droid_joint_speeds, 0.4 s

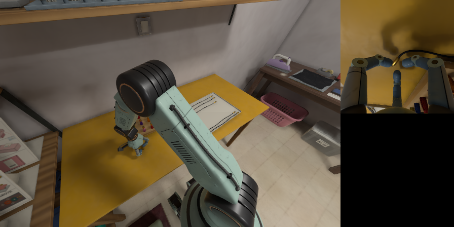R joints -21 36 109 -14 33 60, 402 145 16, -6 -10 -99, 89 -45 0, 24, tips 0 -20 133, 17 10 132, -18 10 132. Torso joints 266. Base. Head -34 49. Camera 38 166 713, 55 -37 -75, -56 -83 0

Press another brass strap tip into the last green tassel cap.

[0.01, 0.08, -0.01, -0.02, -0.07, 0.03, 0.93, 0.000, 0.006, -0.001, -0.011, -0.006, -0.003, 0.011, -0.005, -0.003, 0.000, 0.000, 0.000, 0.000, 0.00, 0.00]
